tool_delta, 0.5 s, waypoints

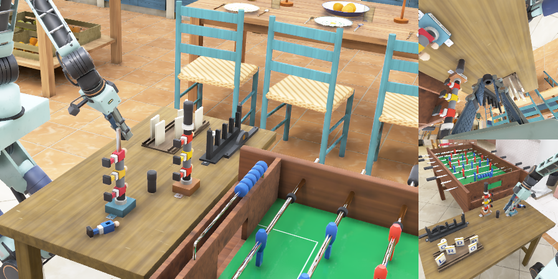R -225 762 1596, 35 86 37, -72 -1 70, 24. Base. Camera 931, 2 44 90, 100 -4 0

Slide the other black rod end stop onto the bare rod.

R515404346529500553477 B500500500
